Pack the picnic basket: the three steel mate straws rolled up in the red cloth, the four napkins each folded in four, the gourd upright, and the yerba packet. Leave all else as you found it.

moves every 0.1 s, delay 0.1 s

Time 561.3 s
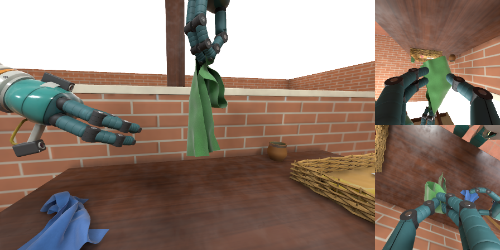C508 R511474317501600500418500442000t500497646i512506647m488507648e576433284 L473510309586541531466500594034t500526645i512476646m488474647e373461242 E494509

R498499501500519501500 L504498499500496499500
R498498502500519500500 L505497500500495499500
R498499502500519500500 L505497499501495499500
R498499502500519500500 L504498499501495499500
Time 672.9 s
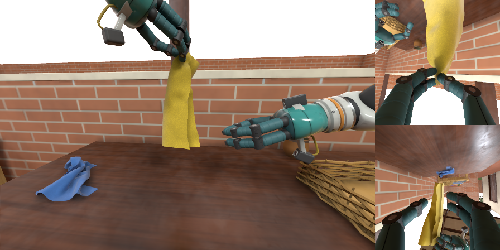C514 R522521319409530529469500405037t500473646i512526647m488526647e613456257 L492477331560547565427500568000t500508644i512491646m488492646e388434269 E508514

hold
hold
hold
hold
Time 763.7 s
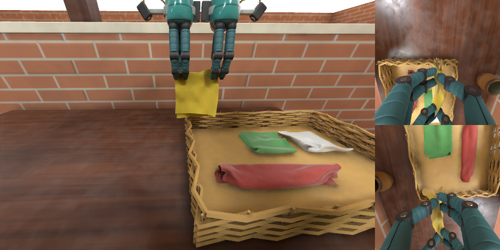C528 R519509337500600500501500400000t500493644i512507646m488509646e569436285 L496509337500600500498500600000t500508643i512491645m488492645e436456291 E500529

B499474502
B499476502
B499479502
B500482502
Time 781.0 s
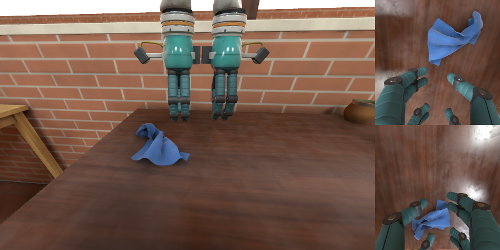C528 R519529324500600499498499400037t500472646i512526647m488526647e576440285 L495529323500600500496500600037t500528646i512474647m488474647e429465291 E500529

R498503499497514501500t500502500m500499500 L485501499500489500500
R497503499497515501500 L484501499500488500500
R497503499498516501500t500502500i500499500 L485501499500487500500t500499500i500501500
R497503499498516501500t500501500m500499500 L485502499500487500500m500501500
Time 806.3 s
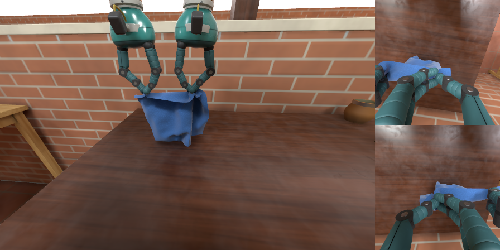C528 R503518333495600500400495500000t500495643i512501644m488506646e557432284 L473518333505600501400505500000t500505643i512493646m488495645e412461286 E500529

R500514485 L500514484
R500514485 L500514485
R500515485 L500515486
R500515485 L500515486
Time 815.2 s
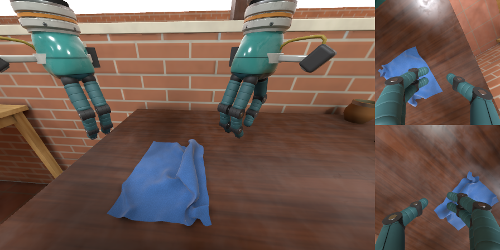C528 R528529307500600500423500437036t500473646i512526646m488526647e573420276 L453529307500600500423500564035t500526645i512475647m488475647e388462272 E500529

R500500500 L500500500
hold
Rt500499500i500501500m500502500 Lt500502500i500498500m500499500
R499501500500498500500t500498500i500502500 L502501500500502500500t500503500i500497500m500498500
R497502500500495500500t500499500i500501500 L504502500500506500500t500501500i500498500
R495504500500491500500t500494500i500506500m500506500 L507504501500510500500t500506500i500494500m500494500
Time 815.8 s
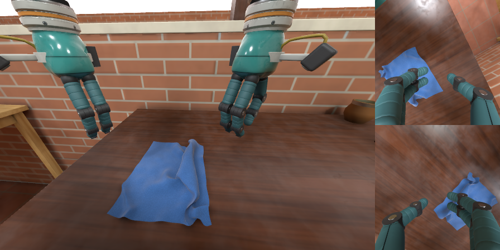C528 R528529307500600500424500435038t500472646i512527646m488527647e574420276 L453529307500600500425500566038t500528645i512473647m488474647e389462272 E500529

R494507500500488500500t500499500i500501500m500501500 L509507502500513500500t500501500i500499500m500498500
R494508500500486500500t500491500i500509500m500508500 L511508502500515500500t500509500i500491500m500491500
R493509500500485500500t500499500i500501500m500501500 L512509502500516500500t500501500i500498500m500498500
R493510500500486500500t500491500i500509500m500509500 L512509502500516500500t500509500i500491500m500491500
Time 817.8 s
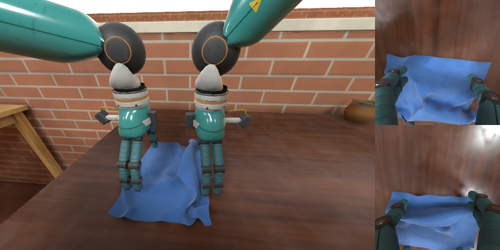C528 R511557308500600501507501400119t500432646i512568646m488568647e560445289 L474557311500600501511499599119t500569646i512433647m488433647e407479283 E500529

hold
hold
R500502500499500500500 L500502500499500500500
R499505500498500500500 L500506500
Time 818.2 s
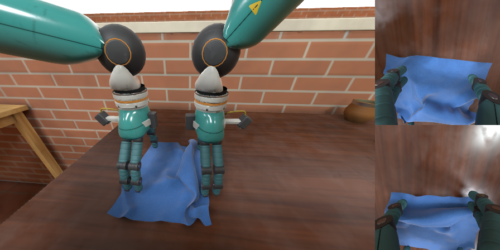C528 R511558308500600501506501400121t500431646i512568646m488568647e560445289 L474557311500600501511499599120t500569646i512432646m488432646e407479283 E500529

R498507500498500500500 L500508500498500500500
R498507501498500500500 L500508501
R499505500 L501505501
R500502500
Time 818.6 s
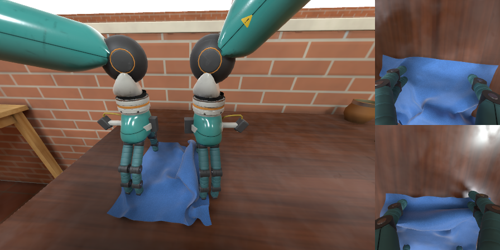C528 R510560307500600497506497400121t500431646i512568646m488568647e560448290 L474561311500600498511502599120t500569646i512432646m488432646e408481283 E500529

L500500500
hold
hold
R500501500
R500502500 L500501500
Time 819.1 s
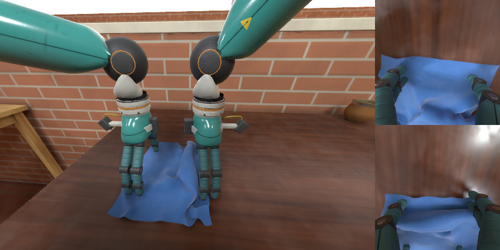C528 R510561307500600497506497400121t500431646i512568646m488568647e560449290 L474561311500600498511502599120t500569646i512432646m488432646e408482283 E500529

R500502500 L500502500
R501503500 L500503500
R501503500499500500500 L500503500
hold
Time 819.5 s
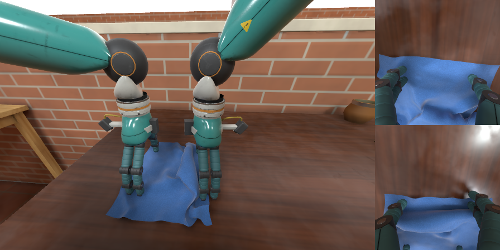C528 R510561308500600498506498400121t500430645i512568646m488568647e560449290 L474561311500600499511501599120t500569646i512432646m488432646e408482283 E500529

Rt500501500 L500503500
hold
Lt500499500
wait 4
R501502500499500499500t500502501 Lm500500501
hold
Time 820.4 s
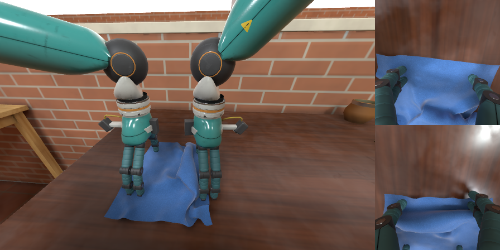C528 R510561308500600498506498400121t500430645i512568646m488568647e560449290 L474561311500600499511501599121t500570645i512432646m488432646e408482283 E500529

Li500500501
R501502500500500500500 Lt500498501
hold
hold
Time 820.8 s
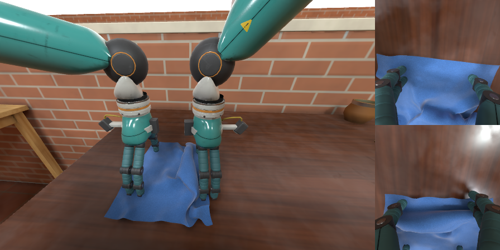C528 R510561308500600499506499400120t500431645i512568646m488568647e559449290 L474561311500600499511501599121t500569645i512432647m488432647e408482283 E500529

R501502500
R503502500
R505502500499501499500
R507502499 Li500500499m500500499
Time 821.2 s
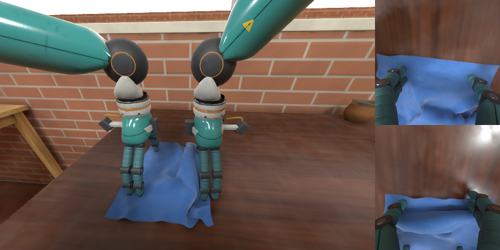C528 R511561308500600499506499400121t500431645i512568646m488568647e559449290 L474561311500600499511501599121t500569645i512432647m488432647e408482283 E500529

R508503498499501500500
R509502498499502500500m500499500
R510502498
R509503499t500502501
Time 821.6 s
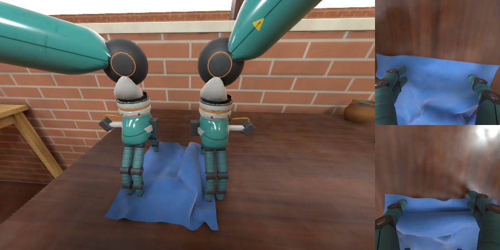C528 R514561307500600499504499400121t500431645i512568646m488568647e561448290 L474561311500600499511500599121t500569645i512432646m488432646e408482283 E500529

R509503499499502499500
R510502498
R510503498499501500500 Li500501501
R509503498499502500500
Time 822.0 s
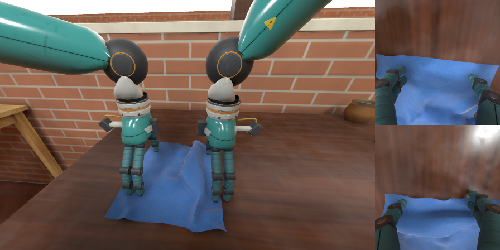C528 R517561307500600499503499400121t500430646i512568646m488568647e564447289 L474561311500600500511500599121t500569645i512432646m488432646e408482283 E500529

R509503498
R509503498
R510503498499502499500
R510503498
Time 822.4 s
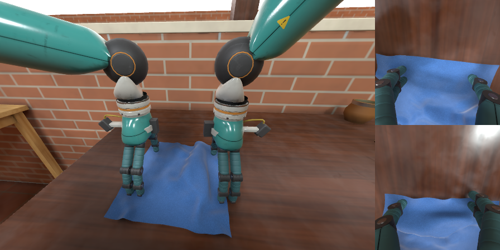C528 R521561306500600499501499400121t500430646i512568646m488568647e566446289 L474561311500600499511501599121t500569645i512432647m488432646e408482283 E500529

R509503498t500503501
R508503498499501500500
R506503499 Li500501500
Lt500498501
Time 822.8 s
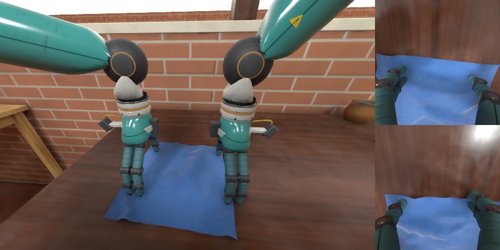C528 R524561306500600499499499400121t500431646i512568646m488568646e568445288 L474561311500600499511501599121t500569645i512432647m488432646e408482283 E500529

hold
hold
R502494499t500504500i500499500 L499494499t500496500m500502500
R502485499t500506501i500495501m500495501 L499485499498499500500t500494501i500505501m500506501
R500476500499498500500t500510502i500491502m500491502 L501476500499497500500t500490502i500509502m500510502
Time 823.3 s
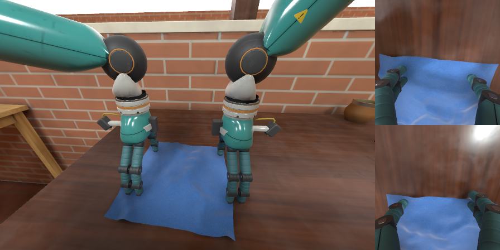C528 R524559305500600499499499400117t500434646i512567646m488568647e569444288 L474559310500600499511501599117t500567646i512433647m488433646e408481283 E500529

R499473500499495500500t500509502i500491502m500491502 L500473499500495500500t500491502i500509502m500509502
R499478502499491500500t500502499i500495499m500496499 L500479496500490500500t500498499i500504499m500505500
R497486505500487500500t500504498i500492499m500493499 L500486494499485501500t500496498i500507498m500506499
R497490509500486500500t500504498i500492499m500493499 L501490491499483500500t500495498i500507498m500507499
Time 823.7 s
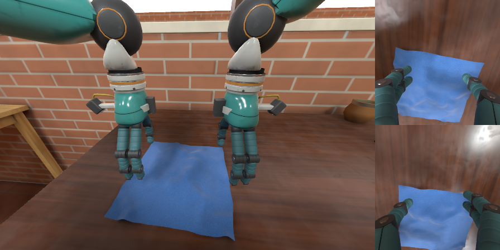C528 R524549306500600498509498400100t500441647i512558647m488558648e573438286 L474549310500600499498501600100t500559647i512442648m488443648e406476283 E500529

R496490512500485500500t500507499i500495499m500490499 L501490489500483500500t500493499i500510499
R495491513500485500500t500507500i500496500m500497500 L501491486500483500500t500493500i500505500m500504500
R493493514500485500500t500507500i500495500m500496500 L502493484500484500500t500493500i500506500m500504500
R493495515500485500500t500506500i500495500m500495500 L503495483500484500500t500494500i500505500m500504500
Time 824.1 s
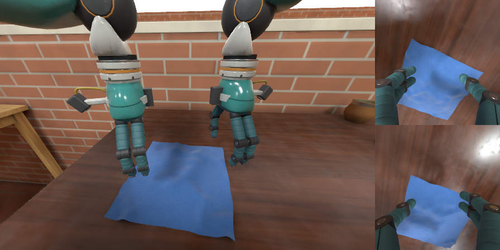C528 R522545311501600498532498405085t500449646i512551647m488550647e574439285 L475545304501600499473501596084t500551646i512451646m488449647e404474282 E500529

R492495515500486500500t500507500i500495500m500496500 L503496483500483500500t500493500i500505500m500504500
R492496515500486500500i500495500m500496500 L503496483499483500500i500505500m500505500
R492497514501485500500i500495500m500495500 L503497484499483500500i500505500m500508500e500497500
R491498513501485500500t500505500i500495500 L504498485500483500500t500495500i500505500m500505500
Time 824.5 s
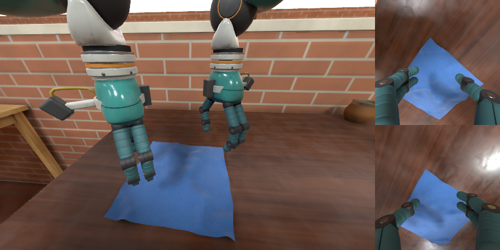C528 R519543318501600498552498415072t500456646i512544647m488546647e572442287 L476543297501600499449502586071t500544646i512457646m488454647e403474282 E500529

R491499511500485500500t500504500i500495500m500495500 L505499487500484500500t500496500i500505500m500505500
R490500509500484500500t500504500i500495500m500495500 L506500489500484500500t500496500i500505500m500505500
R490501508500484500500t500505500i500495500m500495500 L507501490500483500500t500495500i500505500m500505500
R489502508500484500500i500495500m500495500 L508502491500483500500i500504500m500505500
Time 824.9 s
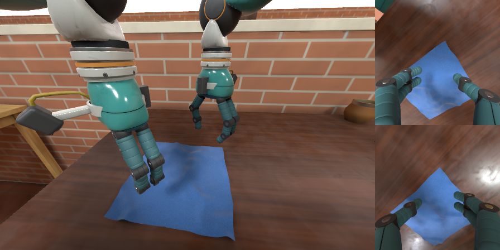C528 R514542323501600499571499430061t500461646i512539647m488540647e569445288 L478542291501600499429501570060t500539646i512463646m488461647e404474282 E500529

R489503507500484499500t500505500i500495500m500495500 L509503491499483500500t500498500i500501500m500502500
R487503507500483499500i500495500m500495500 L510503491499483499500t500494499i500505500m500505499
R486504507500483500500i500498500m500498500 L511504491500483499500t500495500m500505500
R486506506500483500500t500507498i500495499m500495499 L512506491500484500500i500505500m500505500
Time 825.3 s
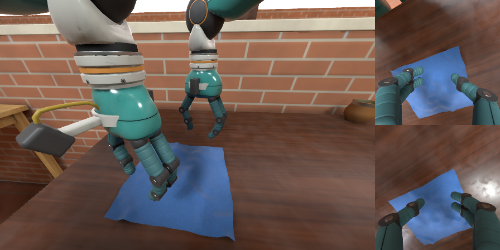C528 R509543326502600499586498450051t500466646i512533647m488534647e564449290 L483543287502600499413502550050t500534645i512467646m488466646e407476283 E500529

R485507506500483500500t500505500i500495500m500495500 L513507492500484500500t500498500i500501500m500502500
R485507506500484500500m500495500 L514507492500483500500t500493498i500505499m500505499
R485508505501484500500t500501500i500499500m500499500 L514508493500483499500t500499500i500501500m500501500
R488507503501487500500t500507498i500495499m500495499 L511507495500487499500t500496500i500503500m500503500
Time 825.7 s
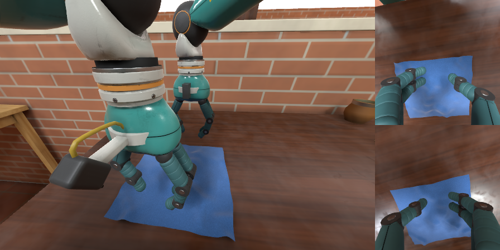C528 R502546329502600499596498473041t500471646i512529647m488529647e558455291 L489546283502600500403502526040t500528645i512471646m488471646e413480285 E500529

R491505502500491500500t500502500i500498500m500498500 L508505496500491500500t500500501
R495503501500495500500t500506499i500495499m500495499 L505503498500495500500t500497500i500502500m500503500
Rt500497501i500500501m500499500 Lt500492498i500506499m500506499
Rt500497501 Lt500501500i500501500m500501500
